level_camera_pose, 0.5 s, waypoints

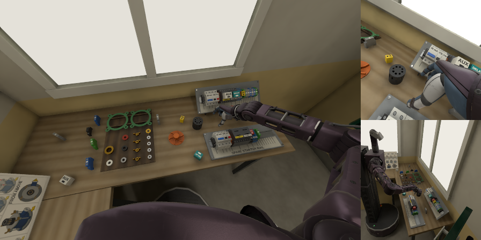R 188 546 379, -29 96 -6, -21 0 98, 44, tips 13 1 104, 13 78 105, 6 37 62, -8 34 55, -18 33 49. Base. Camera 665, 0 83 56, 100 0 0
R547637345471596494479500598044t500500500i500500500m500500500r500500500l500500500 B500500500

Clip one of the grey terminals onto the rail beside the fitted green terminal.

R498643354479598495476500597045t500499500r500500501l501500501
